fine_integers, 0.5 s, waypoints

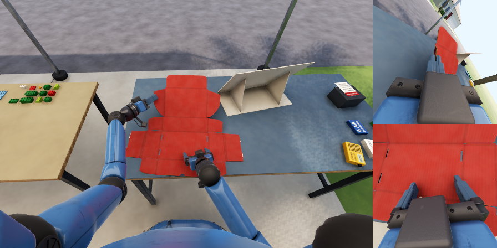R 459 -46 801, 71 16 -69, 22 -98 0, 94. L 725 165 913, 75 -65 -13, -45 -65 62, 2. Base. Head 0 54. Camera 101 0 1535, 59 0 -81, 0 -100 0
45861,-4552,80110,-27920,-3113,-12018,9373,72467,16524,91302,18863,-328,12708,229,0,0,0,-14,9432

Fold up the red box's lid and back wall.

45835,-4702,79130,-28151,-3189,-11750,9373,73436,16476,90359,19370,-15,12056,25,0,2,1,5,9429
